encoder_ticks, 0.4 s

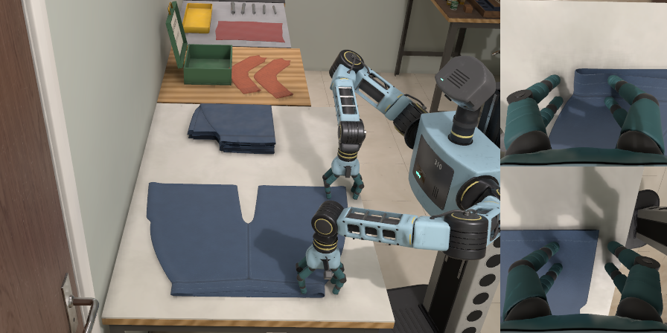R joints 127 49 -118 136 -72 75 91, 323 -142 815, 0 0 -100, -98 21 0, 67, tips 19 -41 131, 19 41 131, -19 41 131, -19 -42 131. L joints 119 42 -123 90 -68 78 28, 520 230 816, 0 0 -100, 98 -21 0, 65, tips 19 41 131, 19 -40 131, -19 -40 131, -19 41 131. Torso joints 509. Base. Camera 966 1231 1914, -20 -80 -56, -97 22 3
3497,2606,709,3597,1227,2899,3084,67,19,-41,131,19,41,131,-19,41,131,-19,-42,131,3399,2522,649,3069,1269,2934,2363,65,19,41,131,19,-40,131,-19,-40,131,-19,41,131,509,0,0,2048

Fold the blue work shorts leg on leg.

3493,2604,707,3588,1229,2901,3078,13,19,-16,126,19,4,122,-19,4,122,-19,-4,122,3393,2514,651,3054,1273,2936,2355,21,19,20,128,19,-10,125,-19,-10,125,-19,9,125,509,0,0,2048
